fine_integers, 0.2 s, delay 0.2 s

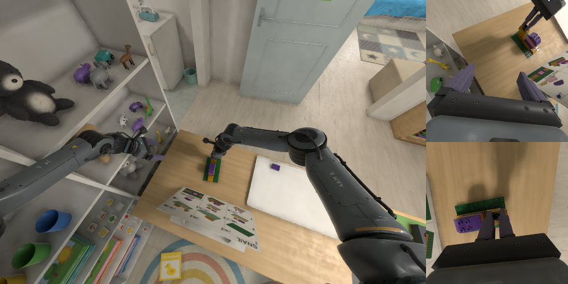R 571 -108 88, 13 27 -95, 90 -43 0, 14. L 613 173 235, 13 -54 -83, -96 -29 4, 94. Base. Camera 224 -17 891, 48 -13 -87, -26 -97 0
57128,-10848,8764,-24943,-15820,-3838,1442,61266,17258,23470,21708,-15892,6328,9400,0,0,0

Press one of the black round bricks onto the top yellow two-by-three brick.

56930,-10877,7904,-24957,-15824,-3834,0,61255,17274,23461,21709,-15892,6325,9400,8,5,-1
